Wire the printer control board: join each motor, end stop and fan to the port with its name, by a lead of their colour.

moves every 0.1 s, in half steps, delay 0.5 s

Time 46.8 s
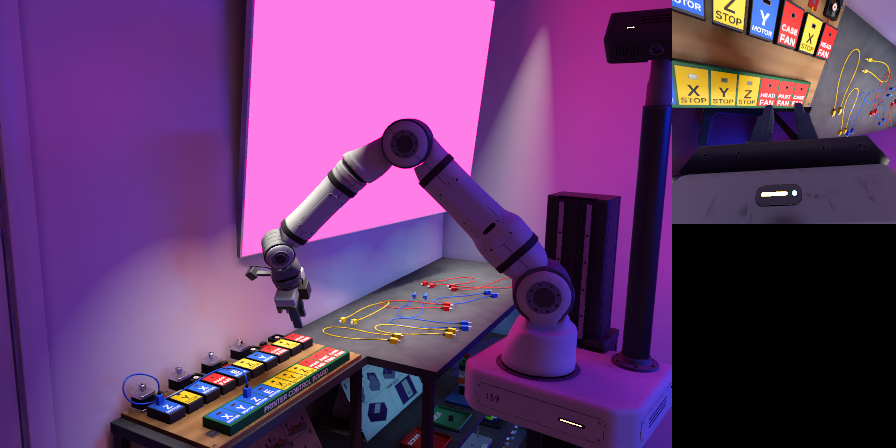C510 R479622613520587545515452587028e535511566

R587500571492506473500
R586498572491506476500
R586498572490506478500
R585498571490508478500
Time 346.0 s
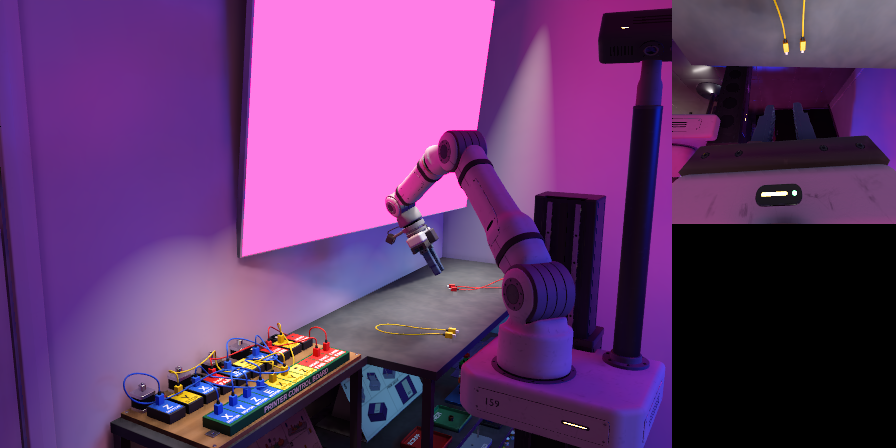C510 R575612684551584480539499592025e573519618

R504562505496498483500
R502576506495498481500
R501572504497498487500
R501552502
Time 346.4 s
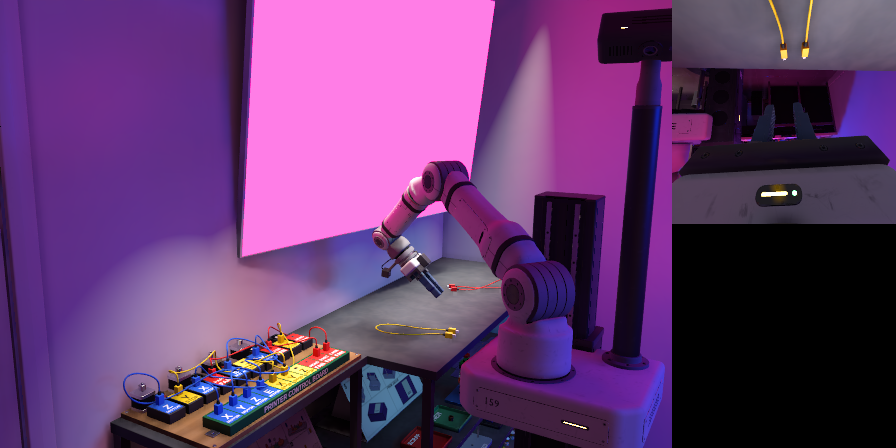C510 R576630686568568472537501593025e565540629

R502526499
R502510499500500500500
hold
hold
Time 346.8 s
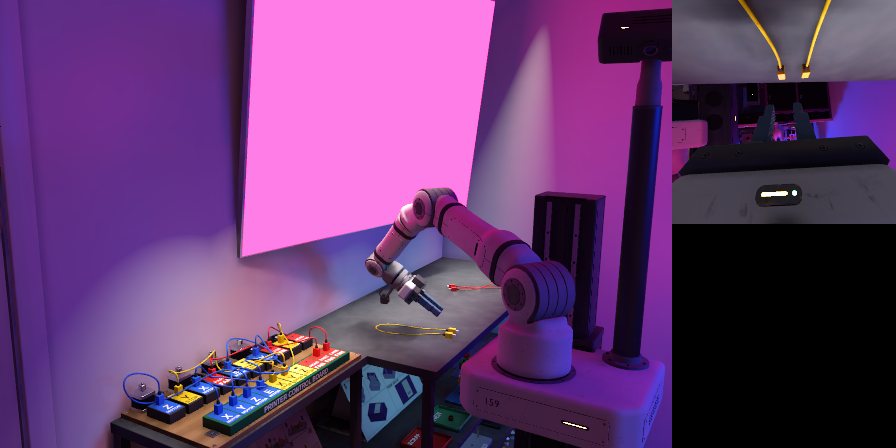C510 R577644687577556470535501594025e561557635

hold
hold
R511508494
R523516487499500498500
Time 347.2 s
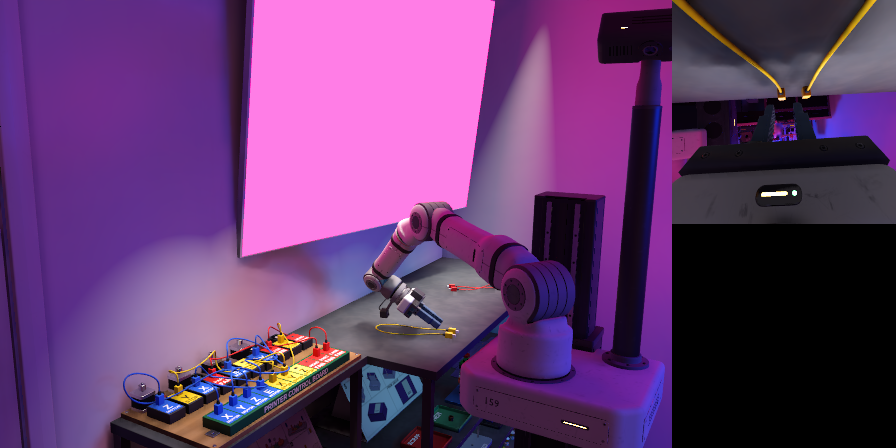C510 R577652687579554470535500594025e560564636

R527520486
R522522490
R517520492
R512516493
hold
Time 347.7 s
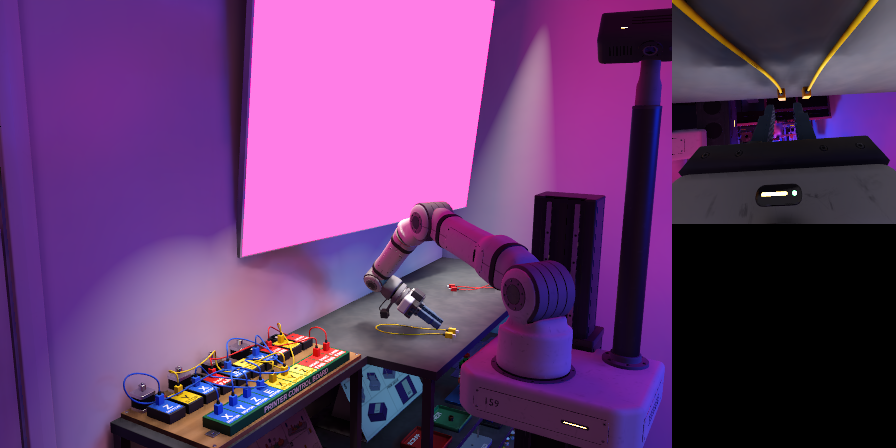C510 R578652687579554471535500594025e560563636

hold
hold
hold
R500500500502500499475
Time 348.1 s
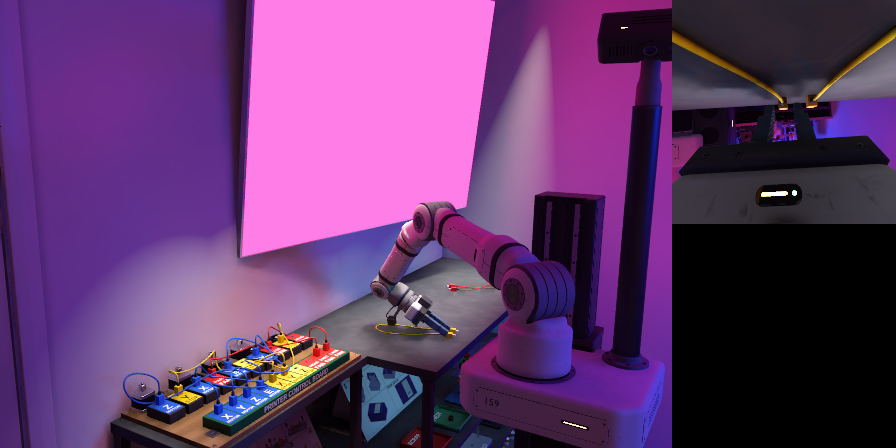C510 R583657684579553470535500594025e562564637

hold
R500500500
hold
hold
hold
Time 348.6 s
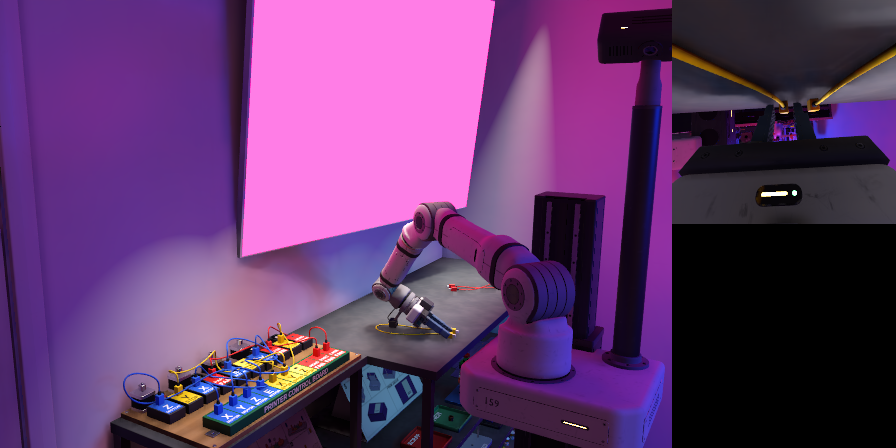C510 R584658684579553470535500594025e562564637

hold
hold
R500472500495496507500
R499442498493494513500
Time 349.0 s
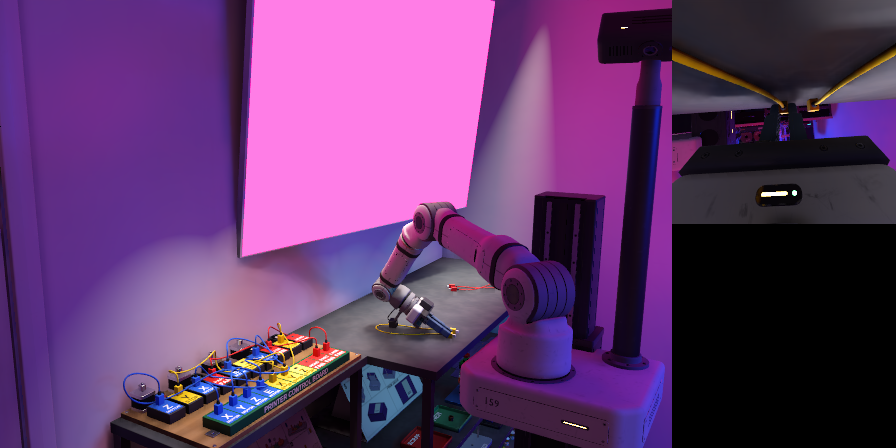C510 R584658684579553470535500594011e562564637

R495414497498500517500
R492398496502508516500
R489390496507516512500
R489390493510522510500
R488390494512524508500
R488390497512524508500
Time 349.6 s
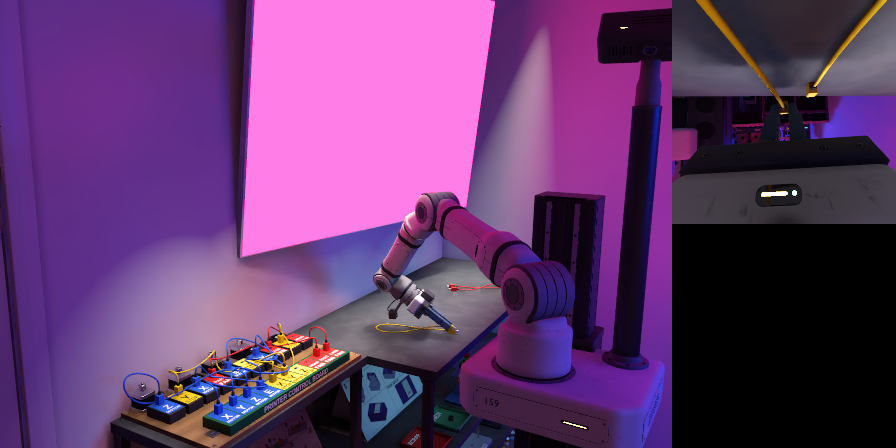C510 R584650684577557471533504594011e563557636

R488390497512524511500
R488390494512524511500
R487390493513524513500
R482392494513522513500
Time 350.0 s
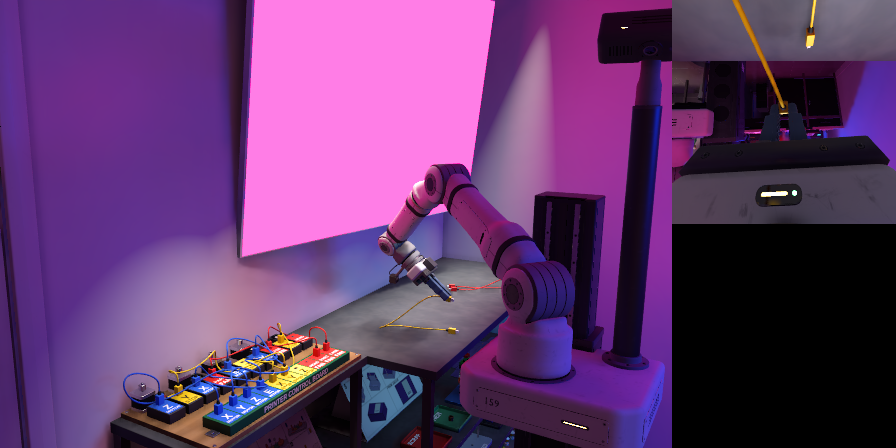C510 R581626683567566466544502590011e568539630

R479394493516520513500
R474394493516520513500
R468394489518518513500
R460398488520516512500
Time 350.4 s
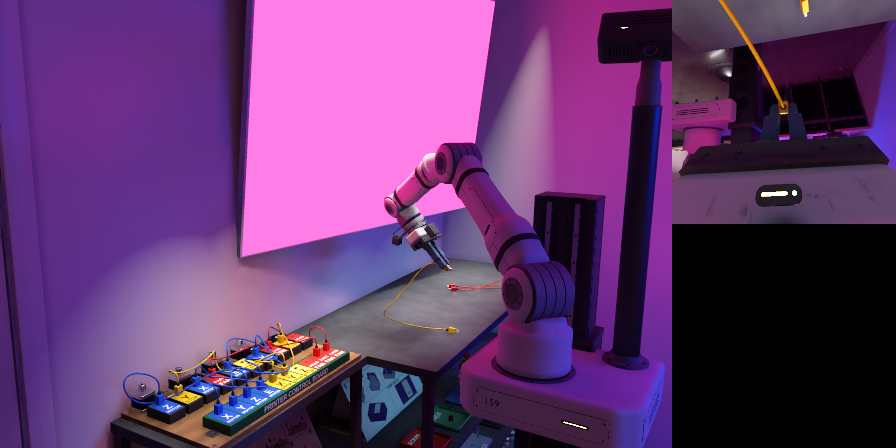C510 R579603682555574462559498581011e573525623

R449404484523514513500
R438412480523512513500
R427422476524510511500
R418432474527510512500
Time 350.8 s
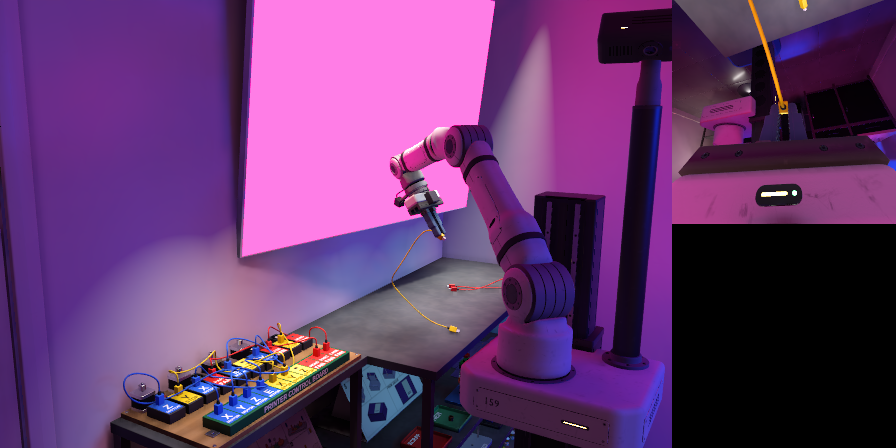C510 R573577681540585465572495569011e577512613

R409442470527510512500
R406456465523510513500
R405482458516510513500
R410508454508510514500
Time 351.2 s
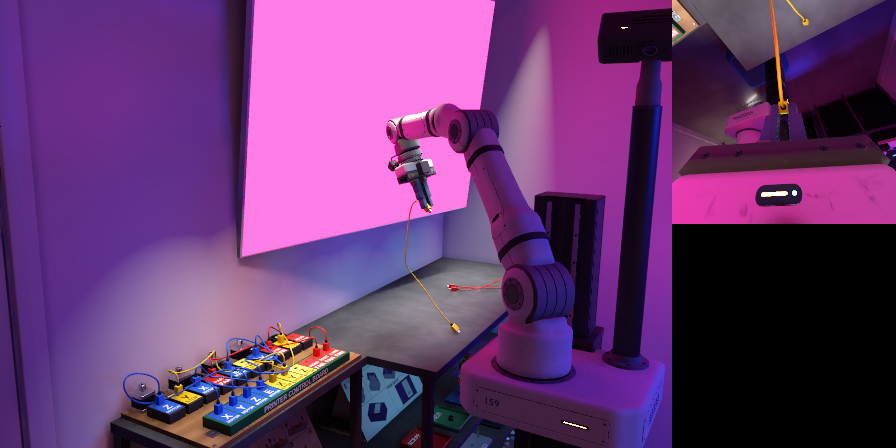C510 R562559677530592476578491562011e577506605

R430524461503510510500
R448532467498510507500
R444542465498512504500
R431550458502516503500
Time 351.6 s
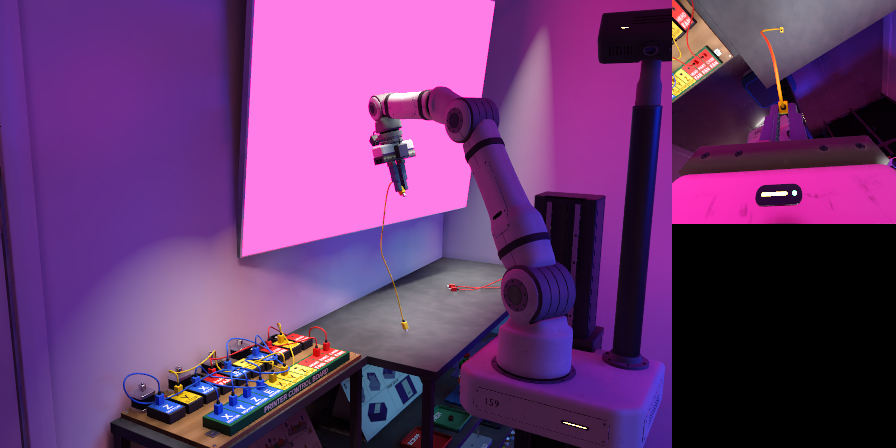C510 R542548671521597492584487553011e574499595

R419552450510520503500
R416548452517522502500
R422540457518522503500
R429532462517520505500
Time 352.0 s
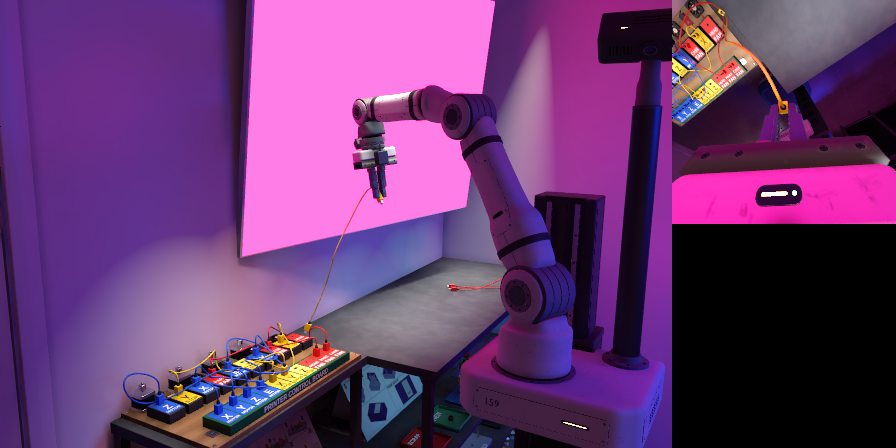C510 R528554663514599492588491546011e571497589

R435528467517518505500
R438528467518520506500
R430536461519524505500
R424544453522526505500
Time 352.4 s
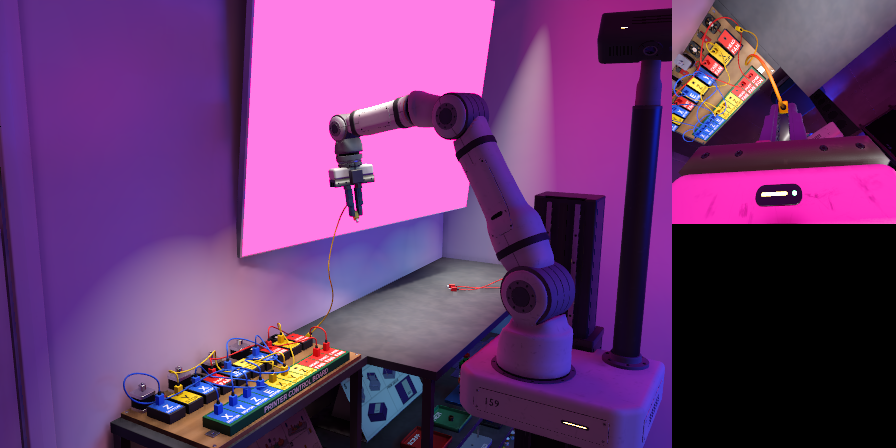C510 R510565653512599499594489532011e565497585

R420552448524528504500
R424556446524530504500
R429558447524530504500
R439558449524528501500
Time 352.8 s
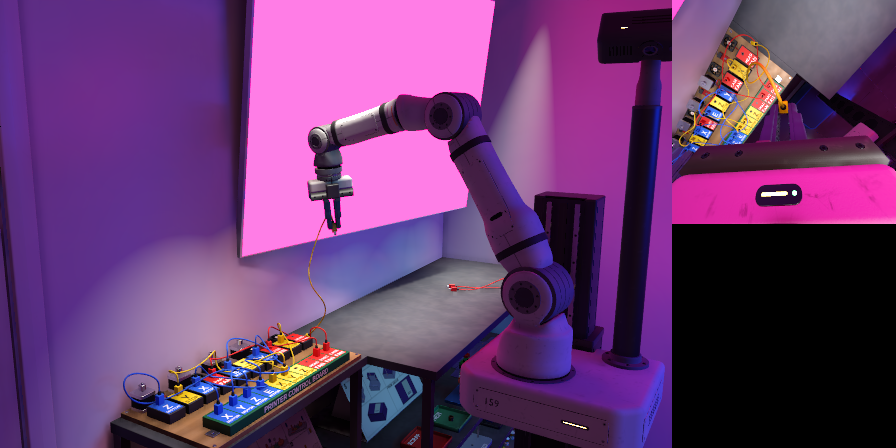C510 R496571645509599510598489516011e561497580

R452548456521524501500
R463540466517518502500
R461544464518518503500
R452556459521522504500
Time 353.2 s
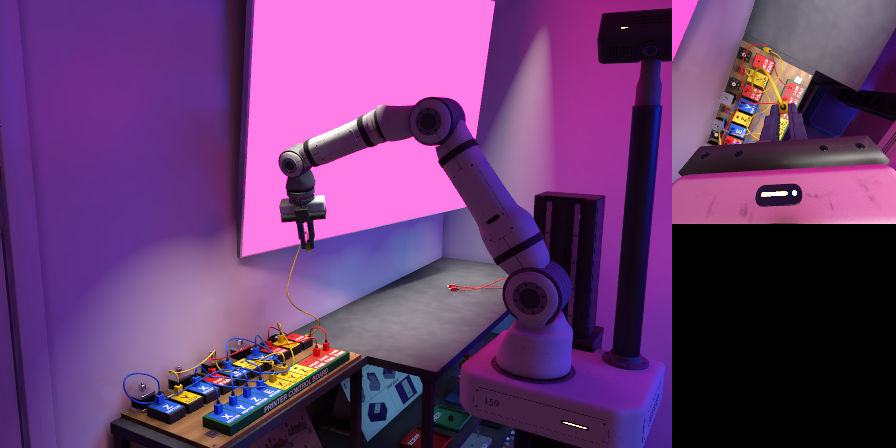C510 R479583634511596526599491493011e552500574

R441568455524522504500
R436574459522522505500
R435578470517520505500
R434580481510520503500
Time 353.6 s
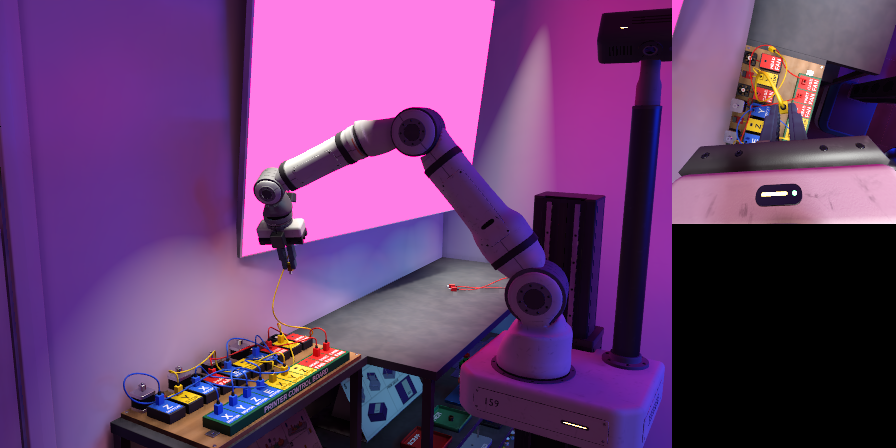C510 R469593625515591538597494475011e541505570

R435580493503516498500
R442580501496512495500
R456590502495508497500
R470598504496506501500
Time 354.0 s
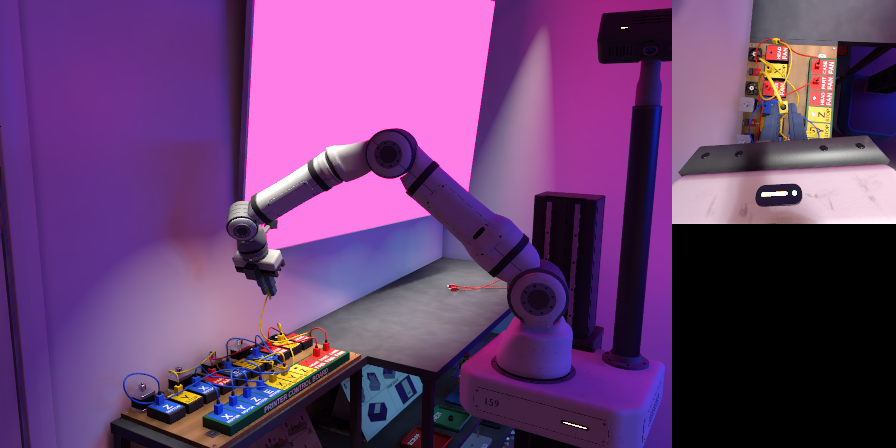C510 R454610616521584550591503458011e524520565

R484584502
R494560502498502501500
R498532501500500500500
hold
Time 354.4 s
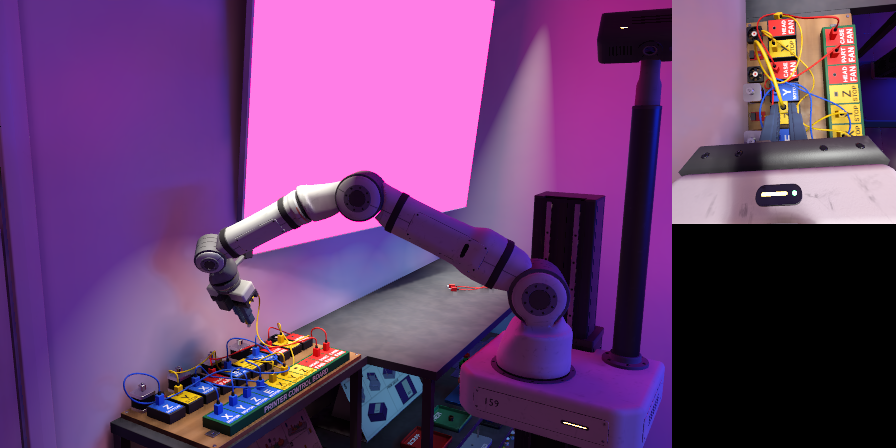C510 R443625615527584547586501449011e512538566

hold
R502498499
hold
hold
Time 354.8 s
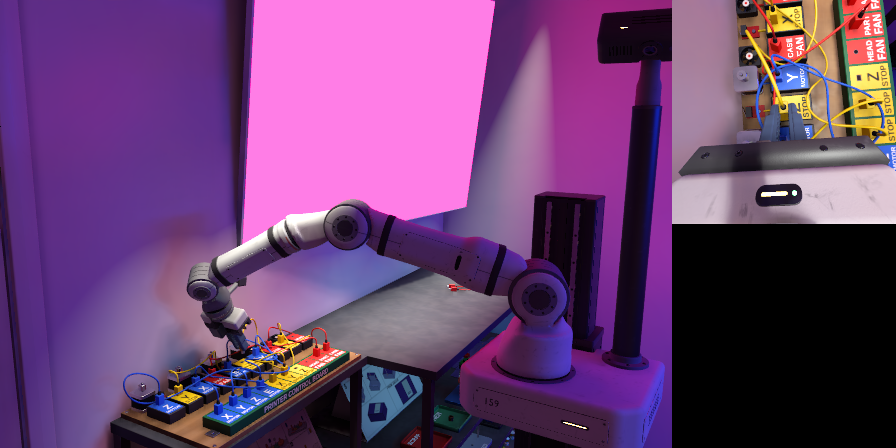C510 R440642615528585545585500447011e506553568

hold
hold
hold
hold
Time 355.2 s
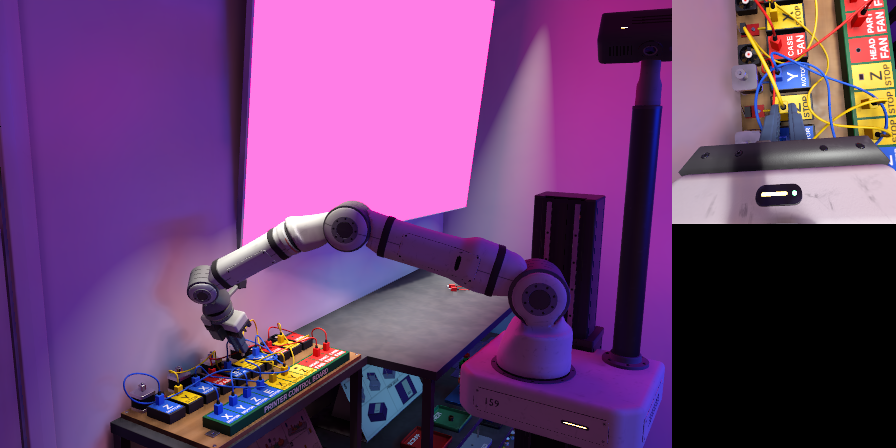C510 R440642615528584546585500447011e506554568

hold
hold
hold
hold
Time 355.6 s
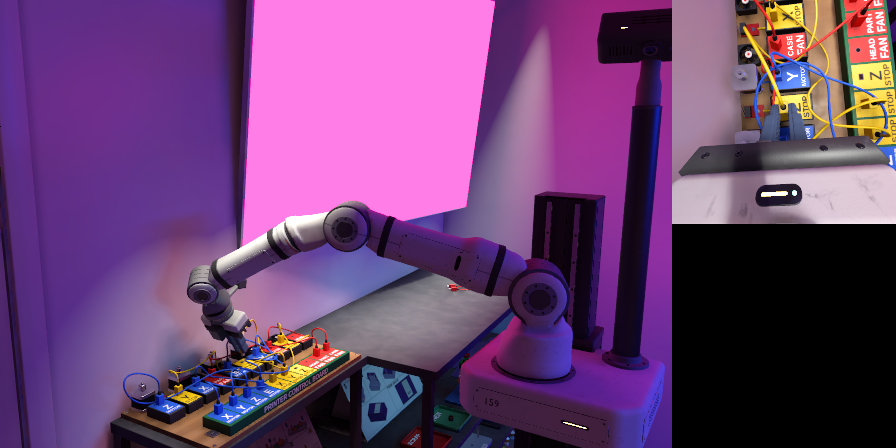C510 R440642615528584546585500447011e506554568

hold
hold
hold
hold
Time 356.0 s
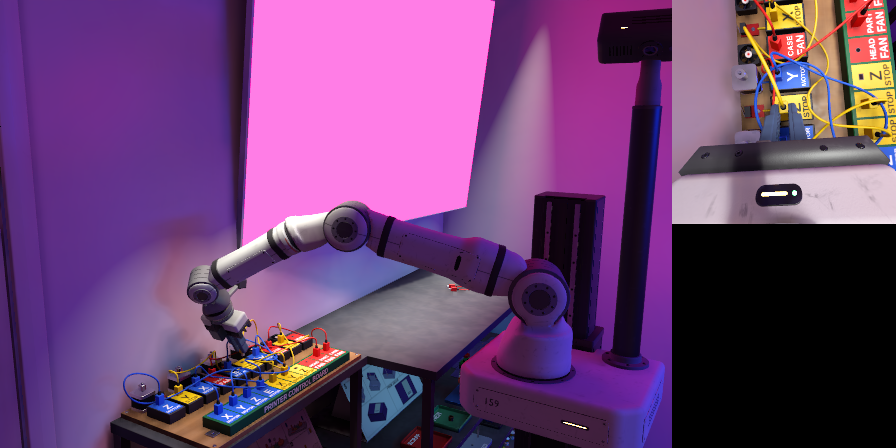C510 R440642615528584546585500447011e506554568

hold
hold
hold
R495506507502500499500
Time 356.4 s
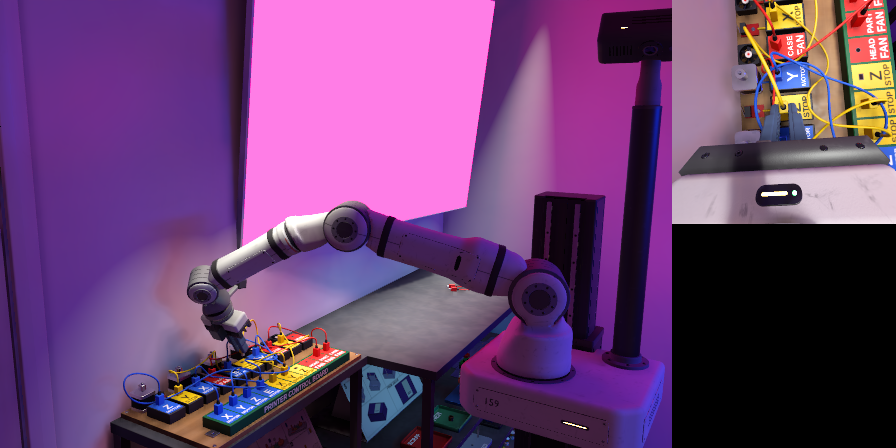C510 R440642615528584546585500447011e506554568

R493514511503500498500
R495518509
R498516504
R501512502
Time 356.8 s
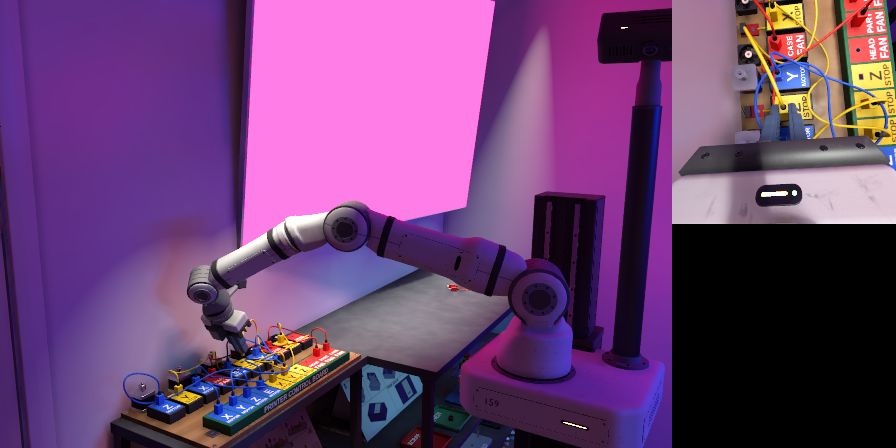C510 R440642615528584546585500447011e506554568

R500510500
R500512500
R500514500
R498516501
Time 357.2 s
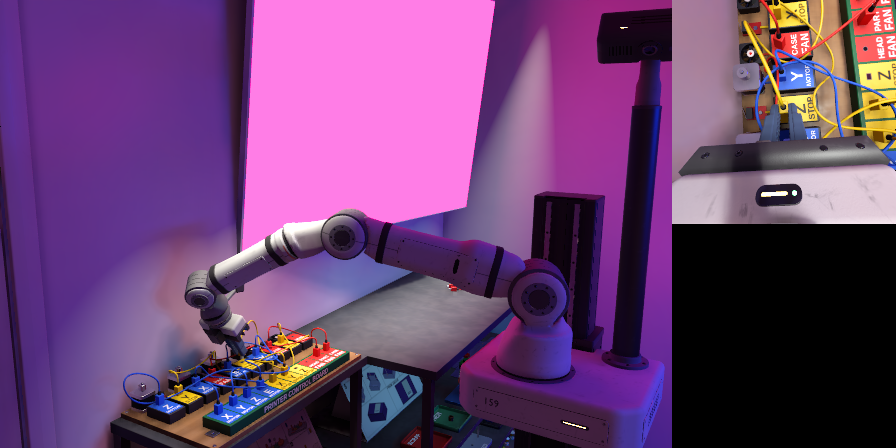C510 R439645617529583547585500447011e505558568

R498520501
R498526501500500500500
R500526503
R500524503
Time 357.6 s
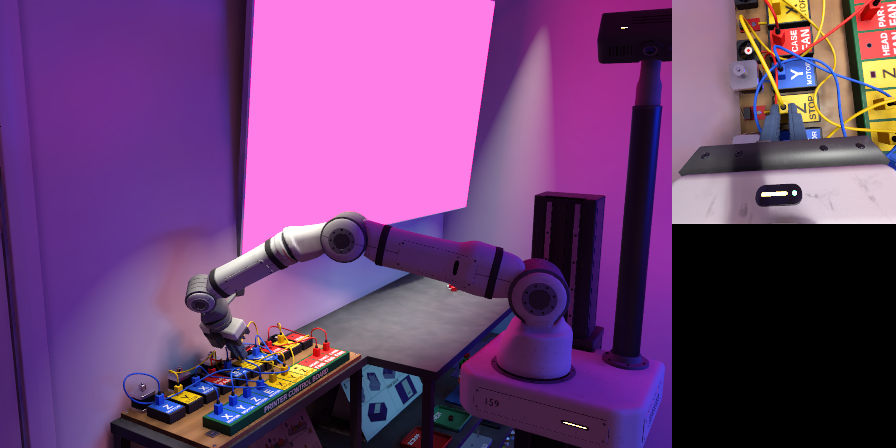C510 R439648617529583547585500447011e504560569

R500526503
hold
hold
R500512500
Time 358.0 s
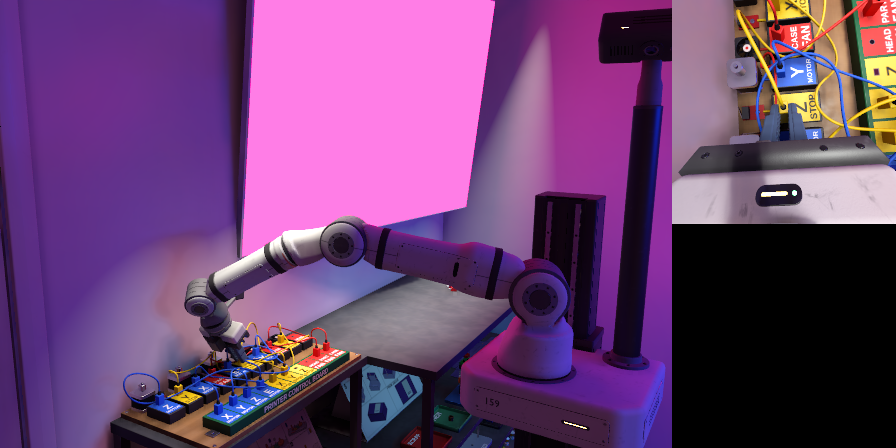C510 R439649617530583547585500447011e504562568

R500500500
R500498500
hold
hold
hold
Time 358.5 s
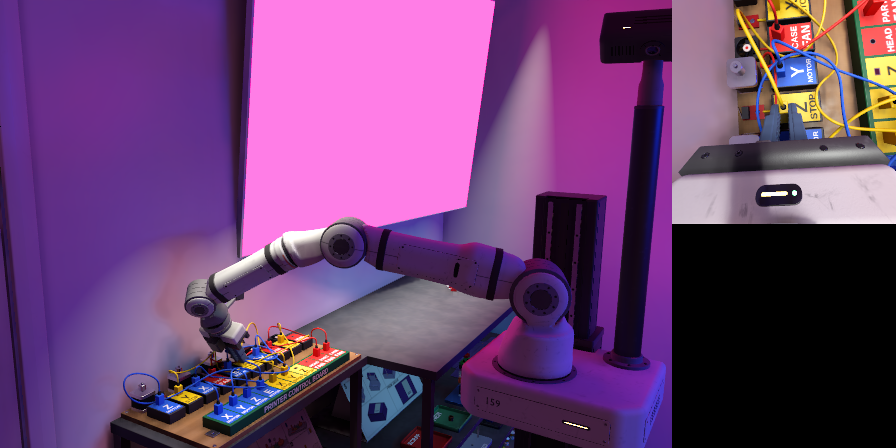C510 R439649617530583548585500447011e504563568

hold
R500496500
hold
hold
R500500500
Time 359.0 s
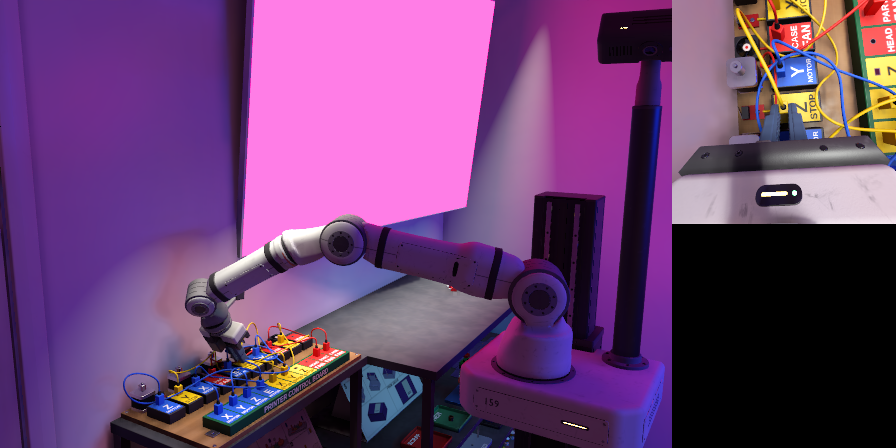C510 R439649617529583547585500447011e504562568

hold
hold
hold
R500500500500500500514
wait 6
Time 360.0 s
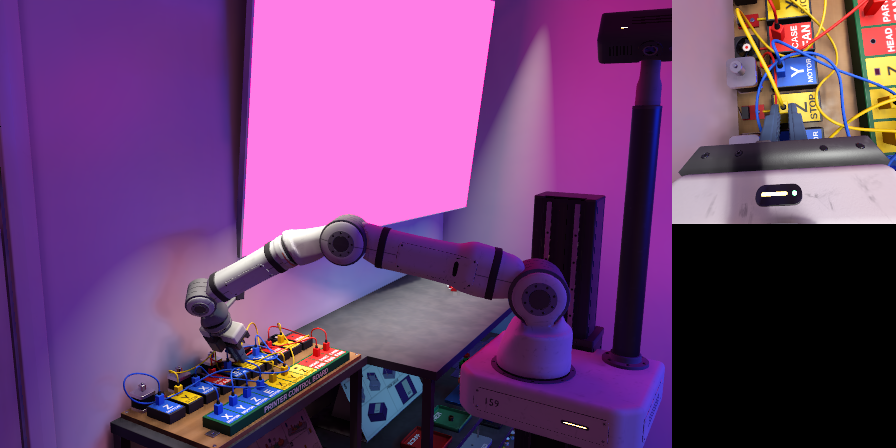C510 R439649617529583547585500447011e504562568

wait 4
R501502502
hold
hold
hold
R498482494503492498500
R496462485507482492500
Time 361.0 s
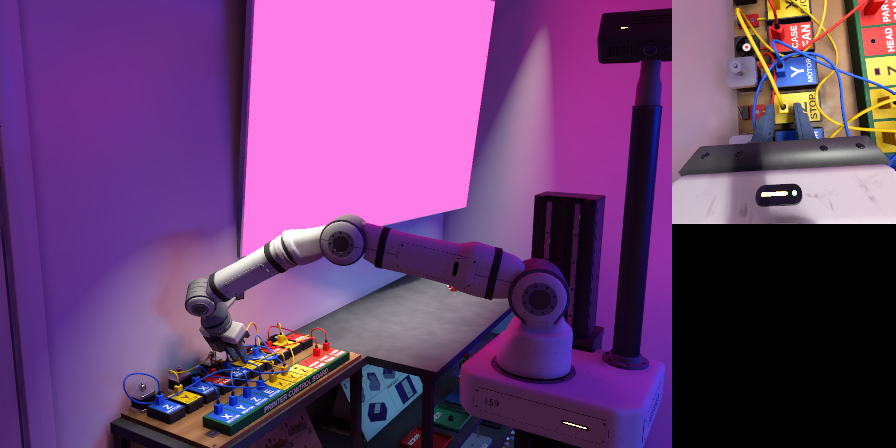C510 R439650617529583547585500447025e504562568

R494444477510474487500
R494436474510470484506
R501438476505468483500
R510446484496470483500
R518458493488470482500
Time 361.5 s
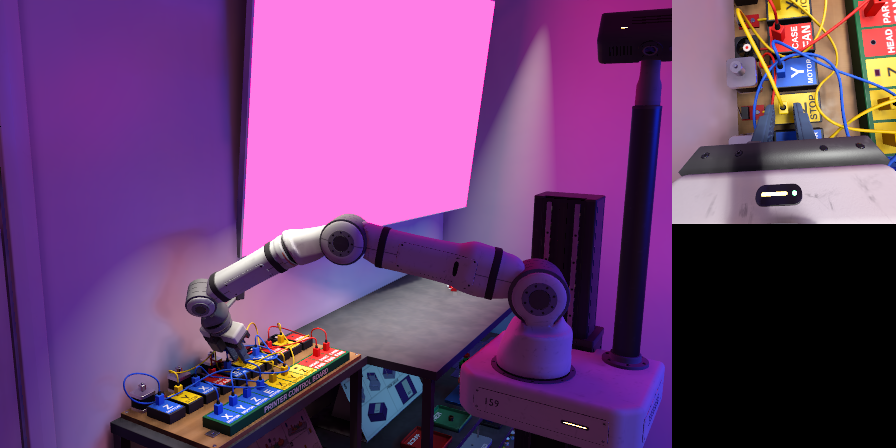C510 R439649617529583548586500449025e504560568

R522466498482472481500
R526468500482472481500
R526470500481472482500
R526470500482472484500
